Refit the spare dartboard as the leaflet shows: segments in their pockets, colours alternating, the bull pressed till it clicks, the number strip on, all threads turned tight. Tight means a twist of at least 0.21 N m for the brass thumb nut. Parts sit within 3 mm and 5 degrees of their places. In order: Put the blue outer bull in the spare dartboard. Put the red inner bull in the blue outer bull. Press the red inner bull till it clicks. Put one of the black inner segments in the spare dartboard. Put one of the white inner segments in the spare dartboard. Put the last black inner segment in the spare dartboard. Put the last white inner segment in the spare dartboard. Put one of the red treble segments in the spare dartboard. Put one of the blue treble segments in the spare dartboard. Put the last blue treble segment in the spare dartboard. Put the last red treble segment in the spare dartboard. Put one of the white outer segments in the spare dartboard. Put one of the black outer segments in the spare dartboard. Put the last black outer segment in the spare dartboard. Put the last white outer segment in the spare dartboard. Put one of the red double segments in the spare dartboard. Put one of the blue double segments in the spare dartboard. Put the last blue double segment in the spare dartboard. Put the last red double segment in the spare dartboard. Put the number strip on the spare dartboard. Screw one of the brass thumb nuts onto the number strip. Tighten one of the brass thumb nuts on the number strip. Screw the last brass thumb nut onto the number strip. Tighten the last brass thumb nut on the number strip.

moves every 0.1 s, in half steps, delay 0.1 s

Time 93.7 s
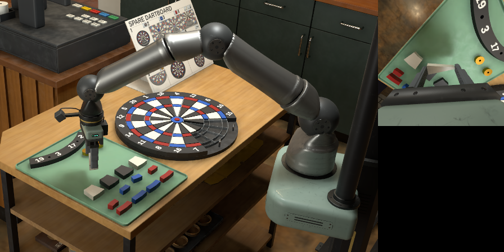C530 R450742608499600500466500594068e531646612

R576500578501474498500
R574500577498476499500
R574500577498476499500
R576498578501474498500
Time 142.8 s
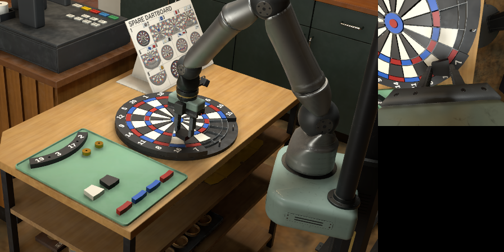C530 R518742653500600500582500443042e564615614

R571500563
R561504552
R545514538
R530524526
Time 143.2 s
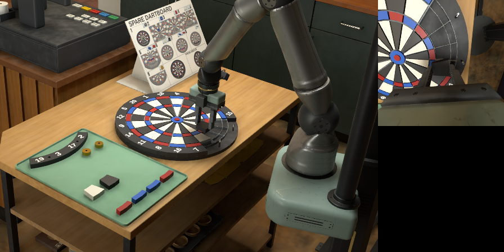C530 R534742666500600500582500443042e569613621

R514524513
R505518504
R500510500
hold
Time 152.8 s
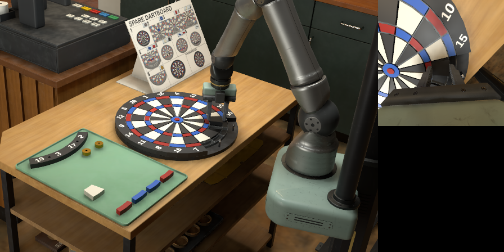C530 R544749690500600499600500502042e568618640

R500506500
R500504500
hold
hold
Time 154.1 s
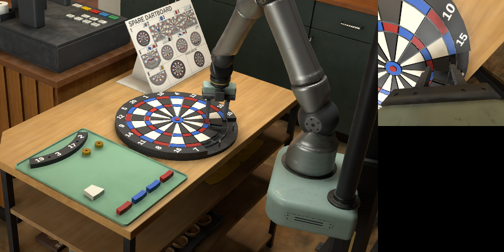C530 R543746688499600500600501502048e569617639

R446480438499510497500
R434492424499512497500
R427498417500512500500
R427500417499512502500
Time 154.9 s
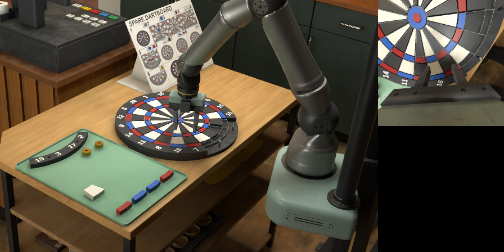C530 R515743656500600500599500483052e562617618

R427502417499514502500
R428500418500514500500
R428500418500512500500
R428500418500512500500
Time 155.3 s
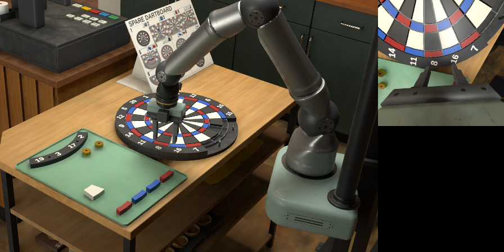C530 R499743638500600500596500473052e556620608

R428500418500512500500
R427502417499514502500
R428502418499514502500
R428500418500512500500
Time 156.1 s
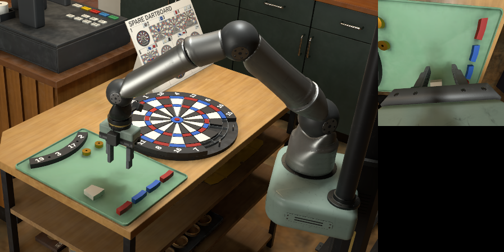C530 R467743601500600500589500455052e543635588

R437510428500512500500
R449518441499512502500
R463528458499510502500
R478536475499508502500
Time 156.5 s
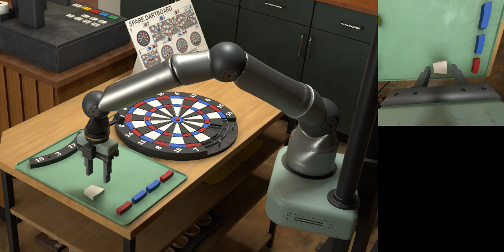C530 R454746586500600500584500446052e536647581

R489530489
R497520497
R500510500500500500500
hold
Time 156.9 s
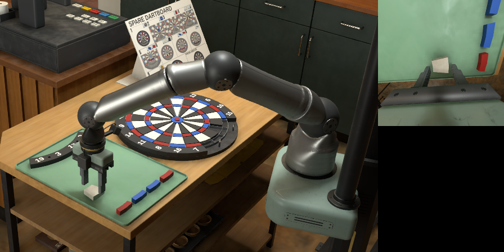C530 R452751584500600500583500444052e533652580

hold
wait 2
R499506502500502500500
R501512503
R501514503500502500500
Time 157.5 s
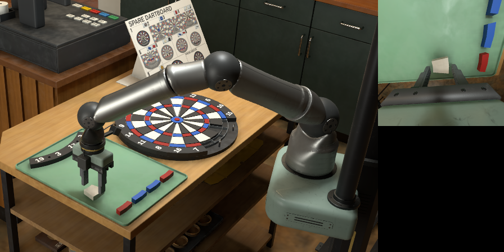C530 R452752584500600500583500444052e533653580

R502512501
R500508500
R500504500
hold
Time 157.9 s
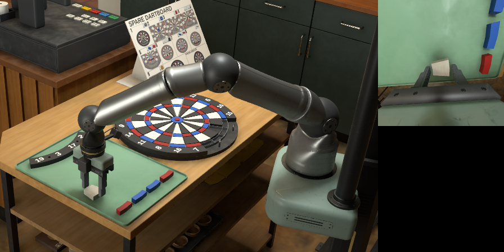C530 R452754585500600500582500443052e533654580

R500500500500500500460
R500500500500500500460
R500500500500500500460
R500500500500500500490
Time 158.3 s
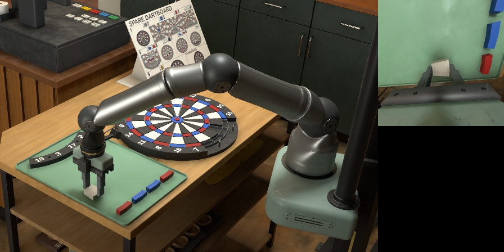C530 R452754585500600500582500443042e532654580

R500498500500500500490
R500486500500500500490
R502470501
R511456511500498500500
R524448525500496500500
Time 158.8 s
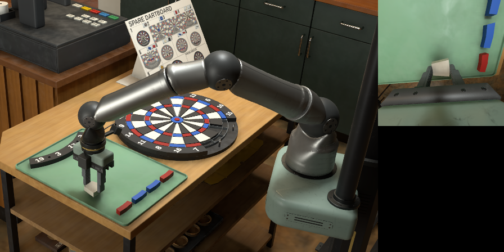C530 R453750585500600500582500443042e533652580

R545456547500494500500
R562472563500494500500
R571486574501494498500
R572494576501494498500
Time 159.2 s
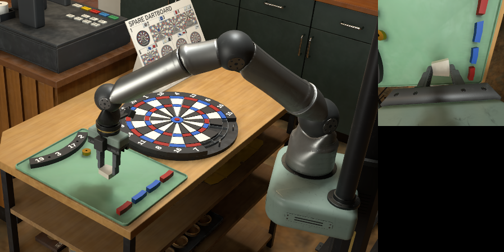C530 R464742596499600500585501447042e541640584

R572498576500494500500
R572498576500494500500
R572500576501492498500
R572500576501492498500
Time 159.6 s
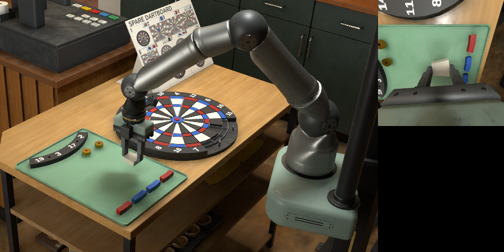C530 R480742613499600500587501451042e548629592

R573500574501494498500
R573500574500494500500
R572500576500494500500
R572500576501494498500
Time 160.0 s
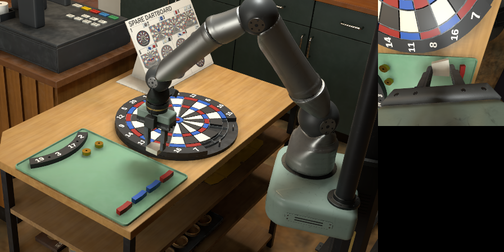C530 R496742630499600500590501456042e555622601

R570500575501494498500
R570500575500494500500
R572498576500494500500
R573498574501492498500
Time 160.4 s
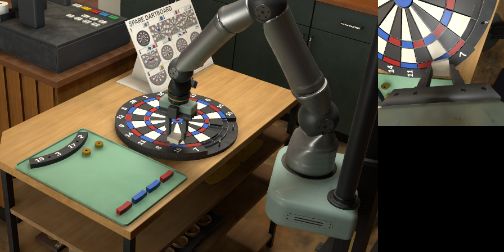C530 R511742646499600500592501460042e561617610

R572500576501492498500
R572500576500494500500
R572500576500494500500
R571500574500494500500
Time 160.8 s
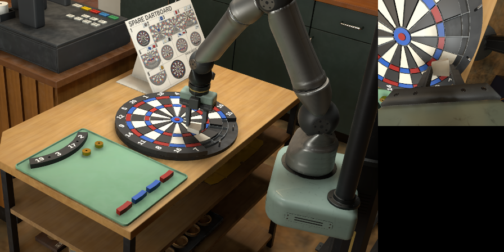C530 R527741663499600500594501465042e567614619

R563502566501494498500
R555504556501494498500
R539514541500494500500
R525524528500496500500
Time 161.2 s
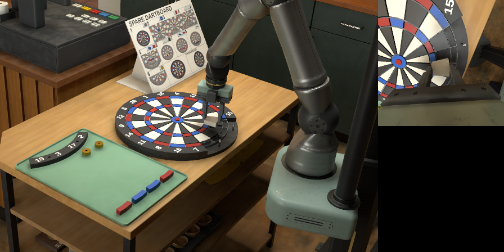C530 R541742677500600500595500470042e570613627

R512524514
R503518503
R500510500
hold
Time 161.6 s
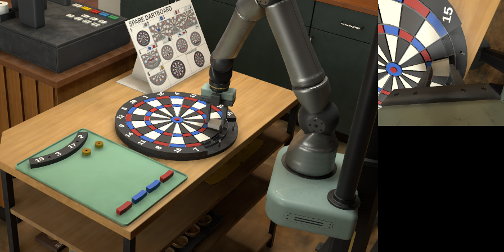C530 R543747679500600500596500471042e568615631

hold
hold
R501506498
R501512498
R501514498
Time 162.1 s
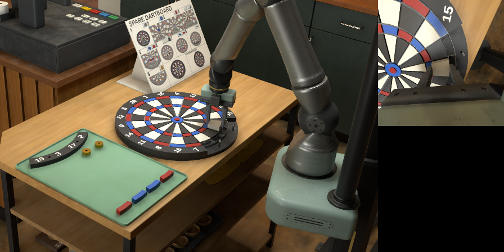C530 R543748679500600500596500471042e568616632

R500512500
R500508500
R500506500
hold
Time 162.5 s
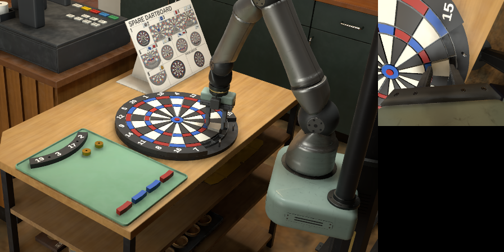C530 R543750679500600500596500471042e566617633

hold
hold
R500500500500500500510
R500500500500500500506
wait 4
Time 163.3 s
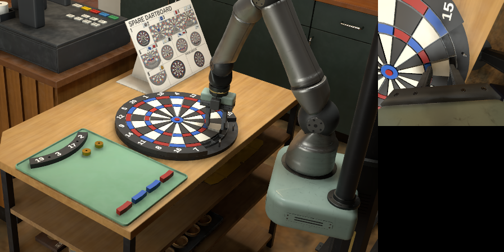C530 R543751679500600500596500471049e566617633

R500492500
R499478497
R490468483500500500477
R479464463500504500500
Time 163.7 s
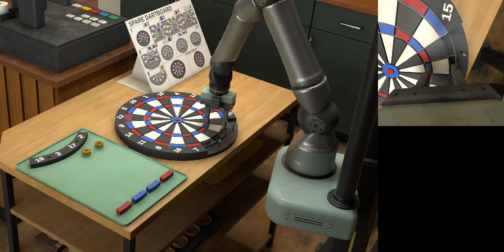C530 R543748679500600500596500471048e567616632

R466472438500506500500
R454486418500510500500
R448496406500510500500
R446500401500510500500e491500444
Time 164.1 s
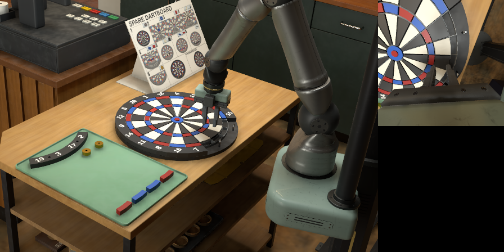C530 R536743666500600500594500466025e571613622

R447500404500512500500
R446500403500512500500
R447500404498510499500
R447502404498510499500
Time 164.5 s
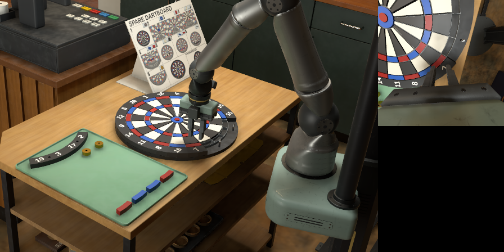C530 R524742645500600501591500458025e569613610

R445502405499512502500
R446500403499512502500
R451504410500510500500
R457512421500510500500
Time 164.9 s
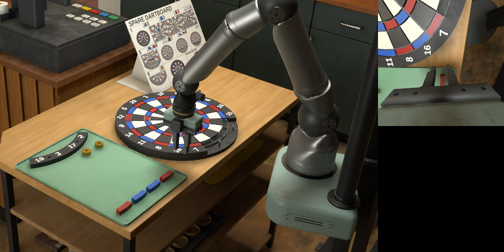C530 R512743623500600500587500451025e566615600

R467524440500510500500
R477534462499508502500
R487532479499506502500
R495524491
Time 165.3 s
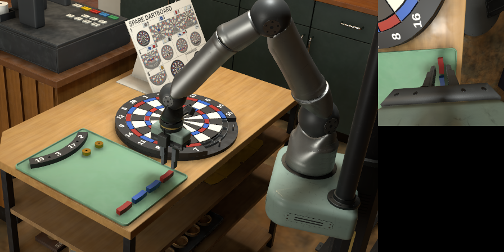C530 R505748610500600501583500445025e560620592

R499516497
hold
hold
hold
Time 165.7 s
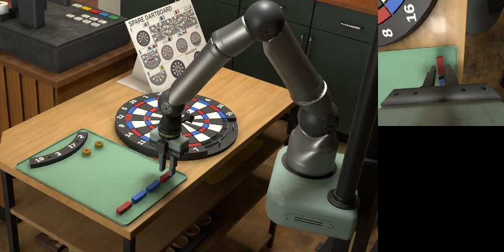C530 R504751609500600500582500443025e558622591

hold
R501506503
R501512503500498500500
R499514502
R499510502
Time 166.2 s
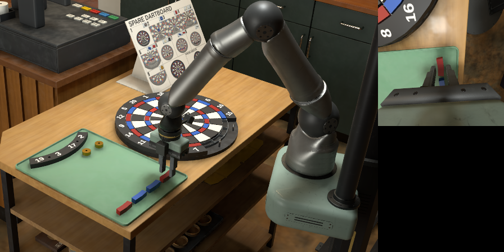C530 R504753609500600500583500444025e557622591

R500506500
R501504498
hold
hold
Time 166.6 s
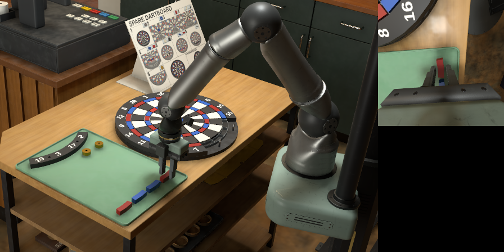C530 R504754609500600500583500444025e556623591

R500500500500500500475
hold
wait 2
R500498500
R500486500
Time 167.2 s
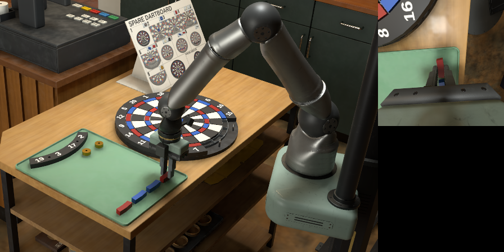C530 R504754609500600500583500444015e556623591

R501472503
R508458512
R517450527
R536456548
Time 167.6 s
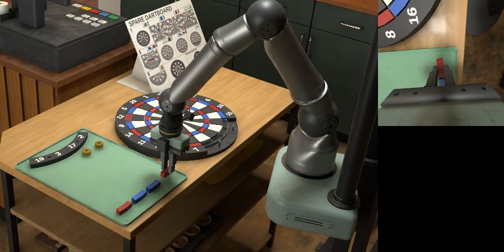C530 R505749610500600500583501444015e560620592

R550470567
R556486578
R559496581
R559500581501502498500
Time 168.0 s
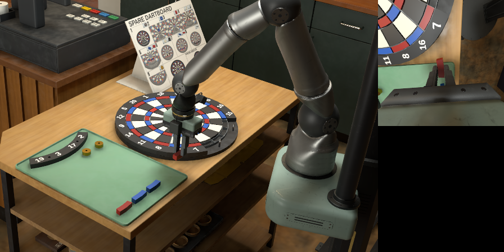C530 R514742623499600500583501444015e568614600

R560500580
R560500580
R559498581500500500500
R557500581
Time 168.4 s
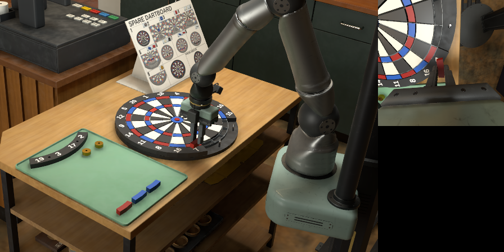C530 R528742641500600500582500443015e573611609

R558502579
R552502572
R544504560
R531514544
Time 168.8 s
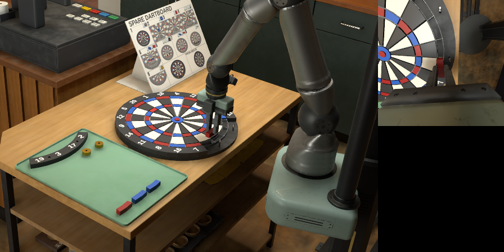C530 R540742658500600500583500444015e575610617

R519524527
R508524512
R503518503
hold
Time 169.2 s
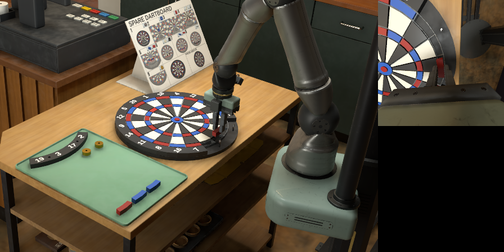C530 R545746665500600500583500444015e571612622

R500502500
hold
hold
R498508499500502500500
